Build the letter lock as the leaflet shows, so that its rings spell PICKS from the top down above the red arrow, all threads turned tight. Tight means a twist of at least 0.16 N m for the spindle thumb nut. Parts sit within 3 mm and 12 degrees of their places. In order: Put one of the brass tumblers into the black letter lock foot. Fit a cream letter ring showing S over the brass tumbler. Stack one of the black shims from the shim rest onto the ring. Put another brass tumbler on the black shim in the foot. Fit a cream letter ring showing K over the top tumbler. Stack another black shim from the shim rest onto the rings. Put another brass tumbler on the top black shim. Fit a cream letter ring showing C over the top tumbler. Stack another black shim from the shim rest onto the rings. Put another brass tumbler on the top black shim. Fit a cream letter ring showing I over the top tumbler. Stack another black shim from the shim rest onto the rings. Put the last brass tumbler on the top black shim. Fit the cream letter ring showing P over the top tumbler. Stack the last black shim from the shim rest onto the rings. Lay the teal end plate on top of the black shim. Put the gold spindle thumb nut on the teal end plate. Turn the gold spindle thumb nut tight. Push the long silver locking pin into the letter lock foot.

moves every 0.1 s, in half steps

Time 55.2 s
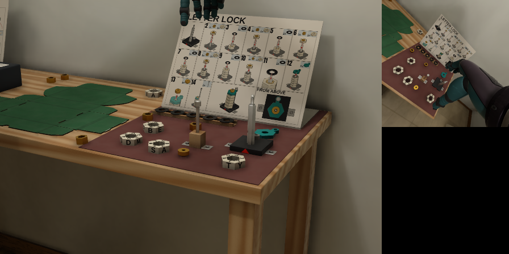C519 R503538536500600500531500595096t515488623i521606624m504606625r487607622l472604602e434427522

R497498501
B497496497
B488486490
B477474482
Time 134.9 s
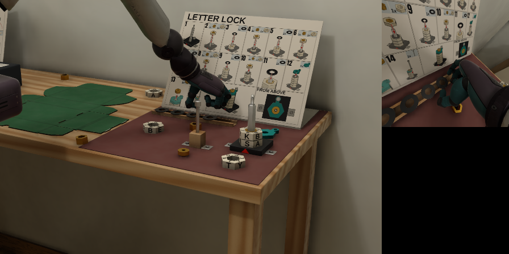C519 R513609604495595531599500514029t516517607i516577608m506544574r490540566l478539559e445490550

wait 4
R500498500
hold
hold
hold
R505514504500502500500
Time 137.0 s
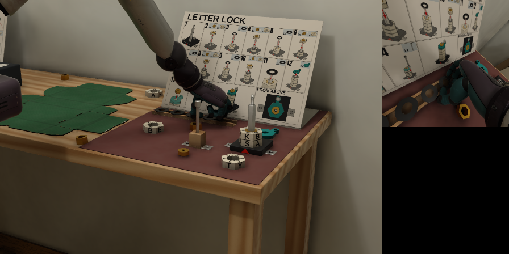C519 R515616606495595531599500513021t517521607i517572608m506544574r490540566l478539559e449496552

hold
hold
Rt500501499i501496498
Rt500510497i502488495m500500497r500500498l501500498
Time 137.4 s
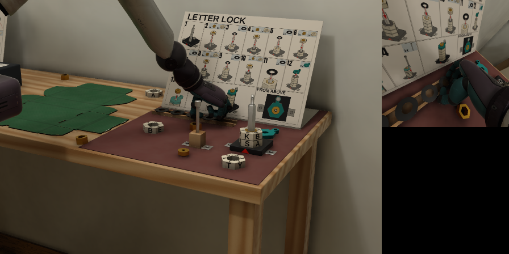C519 R515616606495595531599501513020t517521606i517569607m506544574r490540566l478539559e449496552

Rt501519493i503481490r500500497
Rm500500497r500500497l501500497
Rt502520492i504481491m500500497r500500497
Rt501518493i503482492m500500497r500500497l500500498
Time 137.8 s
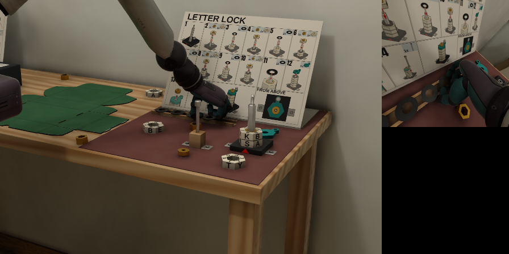C519 R515616606495595531599501513020t517522607i517569608m506544570r490540562l479539556e449496552

Rt501517494i503483493m500500497r500500497l500500498
Rt501514495i502485494m500500497r500500497l500501498
Rm500500497r500500497l500501498
R499498497t501513495i503486494m500500497l500501498
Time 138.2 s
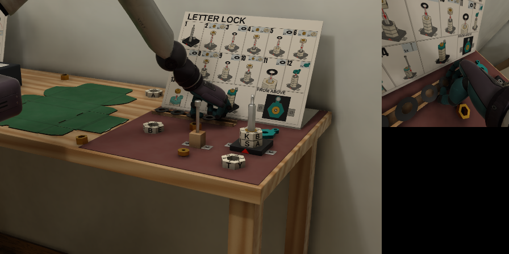C519 R515616606495595531599501513020t517522607i517569608m506544566r490540559l479540553e449496552

R499492497t501512495i503487494m500500497r500501498l500501498
R499482496t500511496i502487495l500501498
R505464487501496498500t500507497i500491496m500501498r500501499
R509444474501494498500t500504498i500494497r499501499l500501499
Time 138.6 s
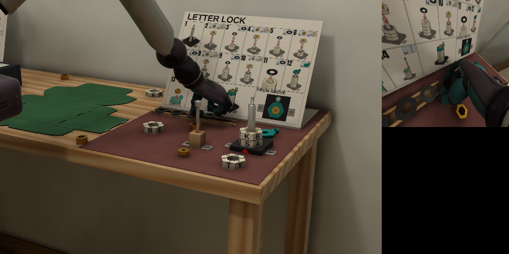C519 R515613605495595531599500514020t517522607i517569608m506544563r490541557l478541551e449495551

R519424452500488500500i501494498
R528410433500484500500r499502499
R534404416500480500500
R539406406500478500500
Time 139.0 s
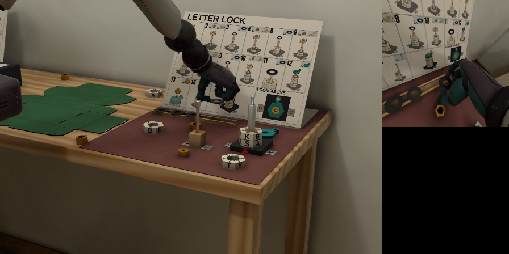C519 R519600595493595530597500522020t517522607i517570609m506545563r490543556l478542551e447488539

R542412398500476500500
R543416394500476500500
R545422391500474500500
R546426387500472500500
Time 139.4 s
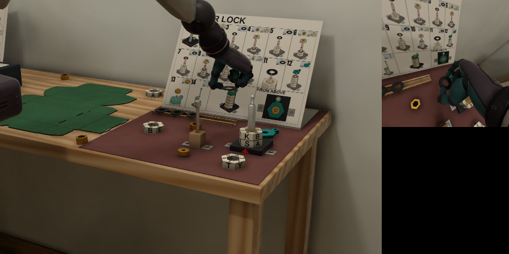C519 R526587579489595529594500535020t517522607i517570609m506545563r490543556l478542551e446484521

R547436383500472500500
R548446381500472500500
R545468389502474501500
R539490401502476501500m500500501r500500501l501499501
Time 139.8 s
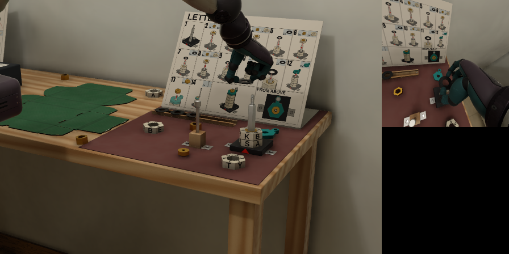C519 R534580561485595527587500549020t517522607i517570609m506545563r490543556l478542551e446487506

R527512429
R515524457500490500500
R507522481
hold
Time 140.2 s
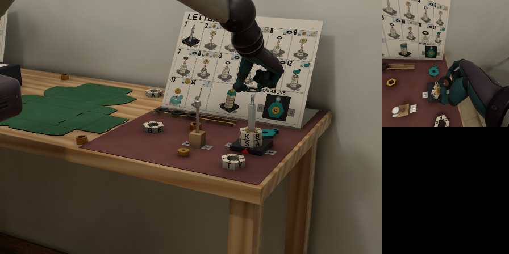C519 R537583554483595526584500554020t517522607i517570609m506545564r490543557l479541552e449492500

R499504497
hold
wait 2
R497514501501500498500
R497528501
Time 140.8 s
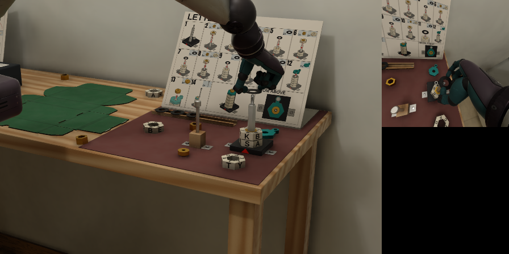C519 R537583553483595526584500554020t517522607i517570609m506545564r490543557l479541552e450493500

R497540501
R497542501
R497544501
R497544501
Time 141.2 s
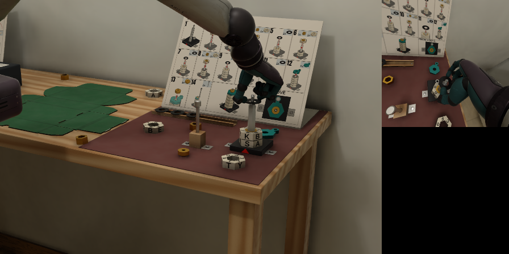C519 R537590554483595526584500554020t517522607i517570609m506545564r490543557l479541552e452497499

R498548499
R498554499
R498558499
R498558499
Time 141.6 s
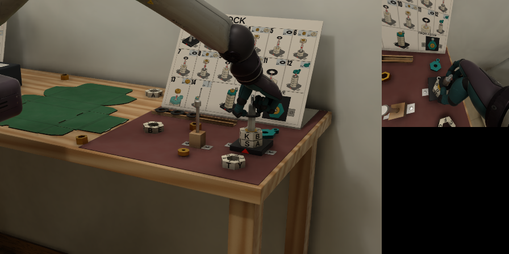C519 R537599554483595526584500554020t517522607i517570609m506545564r490543557l479541552e454502498

R498550499
R498540499t500502499i501495498
Rt500501500i500498500
R497512501t500499500i500501500
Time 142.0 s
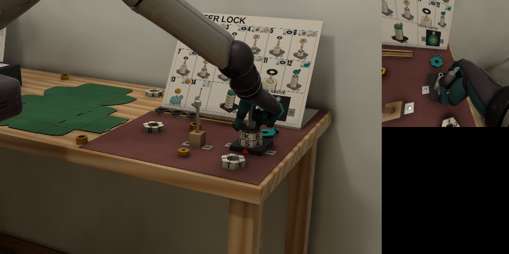C519 R537606554483595526584500554020t517522607i517570609m506545564r490543557l479541552e457506497

Rt500496500i500504500
Rt498494500i499506499
Rt499497500m500499504r500498503l500498502
R498498499m500499507r500498504l501497503
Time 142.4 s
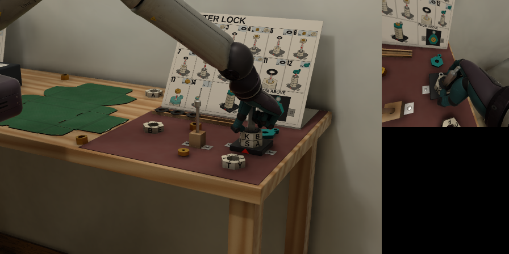C519 R537606554484595526584500554027t516517607i516575608m506544565r490542558l479541552e457507497

Rm500499507r500497504l500499505
Rm500500506r500500505l500500504
Rr500500504
Rm500500502r500501503l501500502
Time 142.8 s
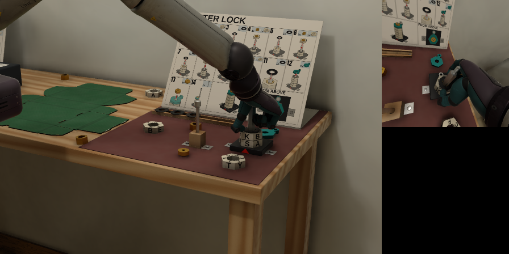C519 R537606554484595526584500554027t516518607i516576608m506544573r490540564l478539558e457507497

Rm500500501r500500502
Rl500500501
Rl500500501
hold
R498496499
R498484499
R498466499
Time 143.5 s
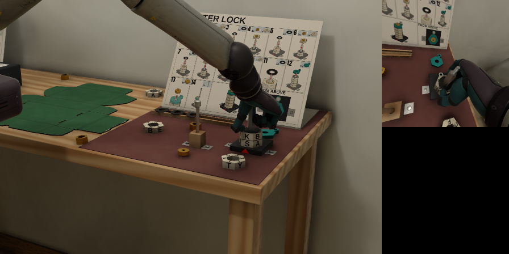C519 R537606554484595526584500554027t516518607i516576608m506544574r490540566l478539559e457506497

R496438499
R496412499t501505500i501495500
R496390501t501506498i501494498m500500499r500500499l500500499
R492378504500496500500t501504500i501497500m500500501r500500501l501500500
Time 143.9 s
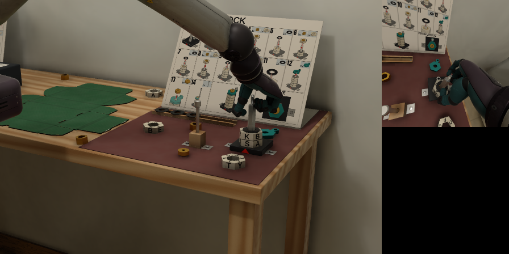C519 R537594554484595526584500554021t517522607i517572607m506544574r490540566l478539559e453499498

R481396519502484501500t500506498i501494498m500500499r500500499l501500499
R467424533501470503500t500500501i500500501m500500501r500500501l500500501
R457458544503458503500t500503499i500495499m500500499r500500499l500500499
R453484549501454503500t500497501i499503501m500500501r500500501l500500501
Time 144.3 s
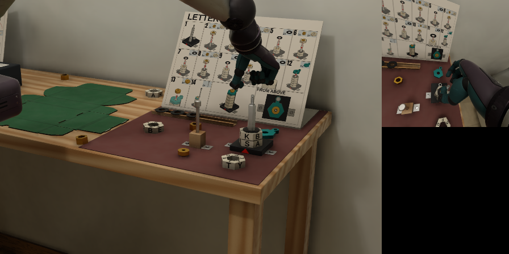C519 R533581558480595524577500564016t517525606i517568607m506544574r490540566l479539559e449493500

R452502551503452503500t500498500
R450514552503452503500
R450520552503452503500
R449526554501452503500
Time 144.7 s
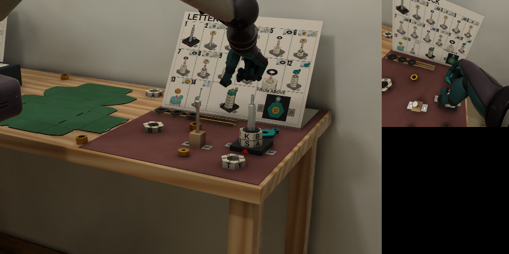C519 R525582566473594519558500581019t517523606i517571608m506544574r490540567l479539560e452497500

R449530554501452503500
R449536554501452503500
R450542552501452503500
R450548552501452503500
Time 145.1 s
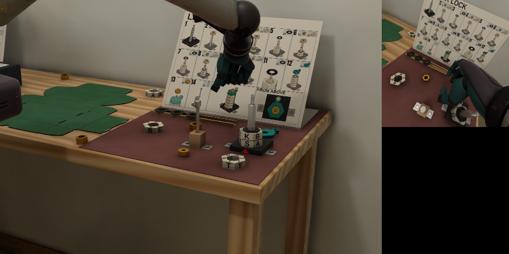C519 R518588574467594512535500594019t517523606i517571608m506544574r490540567l479539560e457503504

R449554554501452503500
R450562552501452503500
R453570549501456503500
R458576542501462504500
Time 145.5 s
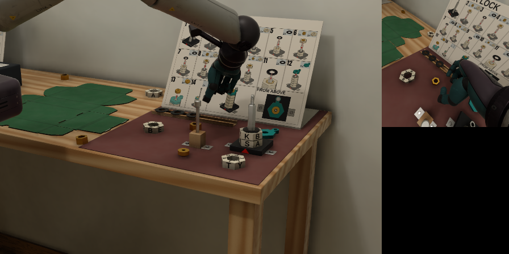C519 R510597582464593503510500600019t517523606i517571608m506544574r490540567l479539560e462511511

R469570529501472503500
R479558518499482502500
R489538507
hold
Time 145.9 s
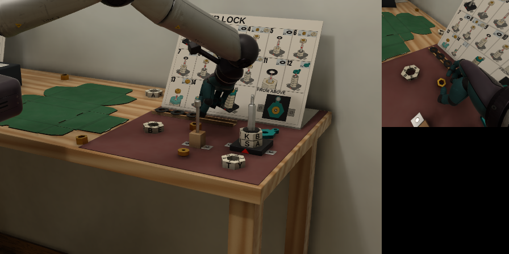C519 R506607586462593499497500600019t517523606i517571608m506544574r490540567l479539560e465519515

R496506501
hold
hold
hold
R490514509
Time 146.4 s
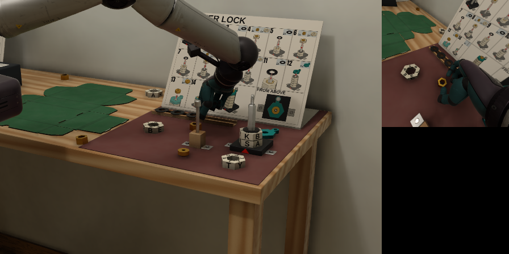C519 R506608586462593498496500600019t517523606i517571608m506544574r490540567l479539560e466520516

R486528516
R483538517
R490538511
R494528504
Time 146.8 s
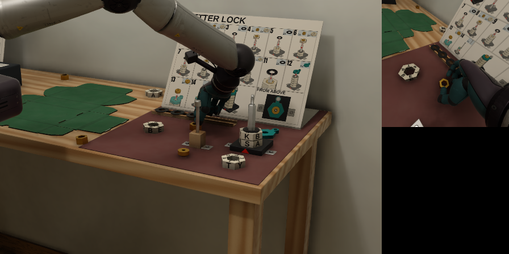C519 R505613588462593498496500600019t517523606i517571608m506544574r490540567l479539560e466522517

R497518501
hold
hold
hold
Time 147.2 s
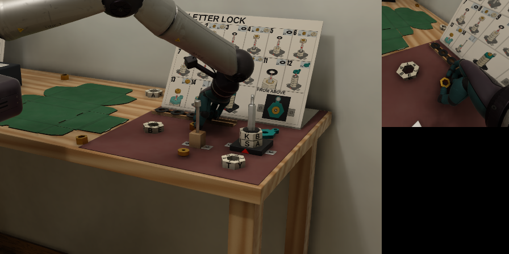C519 R504616589462593498496500600019t517523606i517571608m506544574r490540567l479539560e467524517

Rt501505500i501495500
hold
Ri501495500
Rt500498500i499500500
Rt500503499i501495498m500500499r500500498l500500499
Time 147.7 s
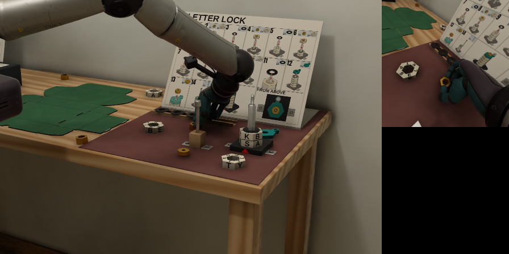C519 R505616589462593498496500600013t518527606i518566608m506544574r490540567l479539560e467524517

Rt501513495i503486494m500500497r500500497l501500497
Rt502521490i504480488r500500497
Rt502522489i503480488m500500497r500500497l501501497
Ri503479488m500500497r500500497
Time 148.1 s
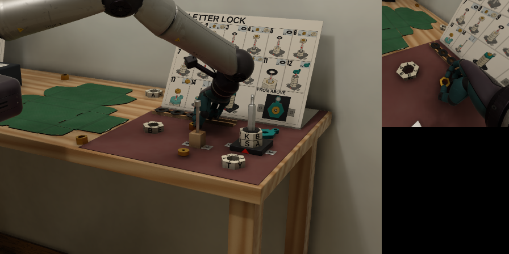C519 R505616589462593498496500600012t518528607i520565608m506544571r490540563l479539557e467524517

R496500499t502520490i502480489m500500497r500500497l500500498
Rt502519491i502481490m500500497r500500497l500500498
Rt501517492i503483491m500500497l500500498
Rt501516492i502484491m500500497r500501497l500501498
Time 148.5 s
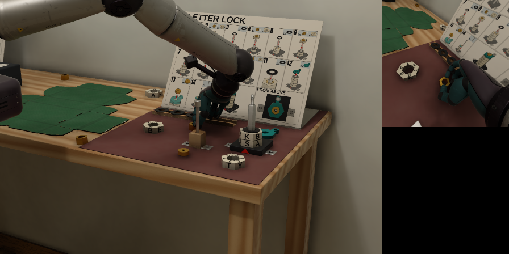C519 R505615589462593498496500600012t518528607i519565608m506544567r490540560l479540554e467524517

Rt501515493i502485492m500500497l500501498
Rt500514493i503486493m500500497r500501498l500501498
R499496497t500513494m500501498r500501498
R499490497i501487494l500501499
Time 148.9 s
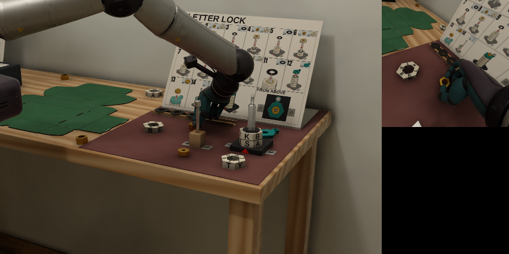C519 R504615589462593498496500600012t519528607i519565608m506544564r490541557l478541552e467524517

R503474492501502498500t500512494m500501499r499501499
R509452486501506498500i502488494r499502499
R523430472500512500500
R539412454500518500500t500511495i502489495
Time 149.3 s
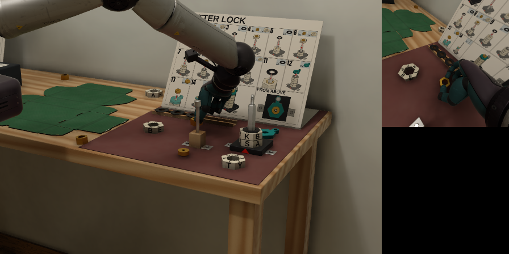C519 R506610587463593499499500600012t518528607i518565608m506545563r490543556l478542551e466520516

R554404438500524500500
R561402428500528500500
R568406422500532500500t500510495i502490495
R572410417500534500500
